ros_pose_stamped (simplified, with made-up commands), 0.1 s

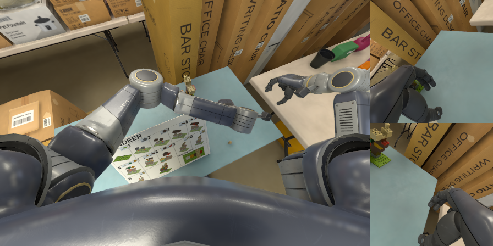R 443 -399 1017, 0 0 -100, 94 34 0, 61, tips 15 8 124, 24 85 126, 6 84 125, -10 40 66, -21 39 59. L 379 -181 947, 2 2 -100, -100 -2 -2, 43, tips 15 -18 124, 24 -76 126, 6 -76 126, -10 -41 66, -22 -39 60. Base. Head 0 66. Camera 93 -3 1508, 41 0 -91, 0 -100 0
right_pose: {position: {x: 0.4428, y: -0.3989, z: 1.0174}, orientation: {x: -0.575, y: -0.818, z: 0.001, w: 0.002}}
right_gripper: {position: 0.0611}
right_thumb: {thumb_x: 0.0154, thumb_y: 0.0084, thumb_z: 0.1244}
right_index: {index_x: 0.0237, index_y: 0.0846, index_z: 0.1256}
right_middle: {middle_x: 0.0062, middle_y: 0.0844, middle_z: 0.1253}
right_ring: {ring_x: -0.0098, ring_y: 0.0404, ring_z: 0.0660}
right_little: {little_x: -0.0212, little_y: 0.0386, little_z: 0.0591}
left_pose: {position: {x: 0.3791, y: -0.1813, z: 0.9471}, orientation: {x: -0.716, y: 0.698, z: 0.000, w: 0.017}}
left_gripper: {position: 0.0434}
left_thumb: {thumb_x: 0.0146, thumb_y: -0.0175, thumb_z: 0.1244}
left_index: {index_x: 0.0239, index_y: -0.0761, index_z: 0.1257}
left_middle: {middle_x: 0.0063, middle_y: -0.0758, middle_z: 0.1257}
left_ring: {ring_x: -0.0101, ring_y: -0.0405, ring_z: 0.0661}
left_little: {little_x: -0.0216, little_y: -0.0390, little_z: 0.0596}
base: {forward: 0.0000, left: 0.0000, turn_left: 0.000}
head: {pan: 0.000, tilt: 1.152}

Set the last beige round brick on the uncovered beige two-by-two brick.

right_pose: {position: {x: 0.4429, y: -0.3987, z: 1.0176}, orientation: {x: -0.575, y: -0.818, z: 0.002, w: 0.001}}
right_gripper: {position: 0.0610}
right_thumb: {thumb_x: 0.0153, thumb_y: 0.0087, thumb_z: 0.1244}
right_index: {index_x: 0.0237, index_y: 0.0847, index_z: 0.1256}
right_middle: {middle_x: 0.0063, middle_y: 0.0843, middle_z: 0.1254}
right_ring: {ring_x: -0.0099, ring_y: 0.0402, ring_z: 0.0659}
right_little: {little_x: -0.0208, little_y: 0.0389, little_z: 0.0595}
left_pose: {position: {x: 0.3414, y: -0.2111, z: 0.9263}, orientation: {x: -0.726, y: 0.688, z: 0.001, w: 0.010}}
left_gripper: {position: 0.0439}
left_thumb: {thumb_x: 0.0147, thumb_y: -0.0171, thumb_z: 0.1244}
left_index: {index_x: 0.0239, index_y: -0.0762, index_z: 0.1257}
left_middle: {middle_x: 0.0063, middle_y: -0.0757, middle_z: 0.1257}
left_ring: {ring_x: -0.0102, ring_y: -0.0404, ring_z: 0.0655}
left_little: {little_x: -0.0209, little_y: -0.0391, little_z: 0.0590}
base: {forward: -0.0001, left: 0.0001, turn_left: 0.000}
